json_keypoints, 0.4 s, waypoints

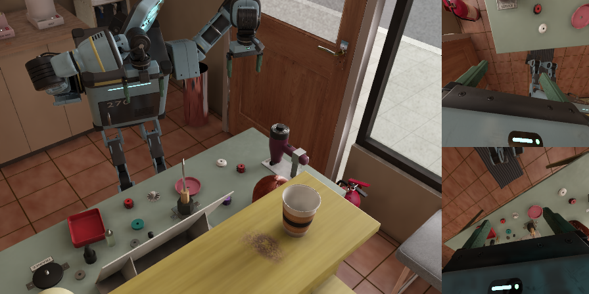R 365 26 1146, 0 0 -100, 0 100 0, 110. L 328 424 1156, 0 0 -100, 0 -100 0, 110. Base. Camera 1589 -156 1900, -72 28 -63, 35 94 2
{"right": {"points": [365.2, 25.8, 1265.9, 365.2, -39.0, 1145.8, 365.2, 91.0, 1146.0]}, "left": {"points": [327.5, 424.0, 1276.2, 327.7, 359.1, 1156.2, 327.4, 489.1, 1156.3]}, "base": [0.0, 0.0, 0.000]}

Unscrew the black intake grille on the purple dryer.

{"right": {"points": [364.8, 26.9, 1266.0, 364.8, -38.1, 1146.0, 364.8, 91.9, 1146.0]}, "left": {"points": [327.0, 425.0, 1276.1, 327.2, 360.0, 1156.1, 327.0, 490.0, 1156.0]}, "base": [15.5, 55.5, 0.078]}
